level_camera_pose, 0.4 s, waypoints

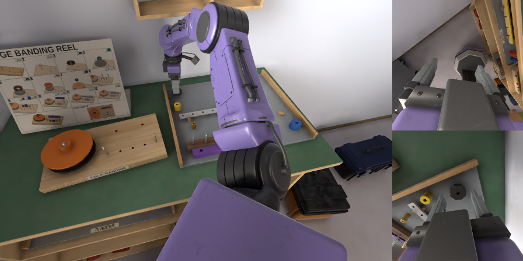R -88 519 683, 0 100 0, -4 0 100, 61. L -464 433 -144, 0 100 0, 47 0 88, 94. Base. Head -62 51. Camera 1384, 0 77 63, 100 0 0
R478630421500600500496500600061 L384608214500600500547500588094 B500500500 E500500

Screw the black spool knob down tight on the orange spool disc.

R478638421
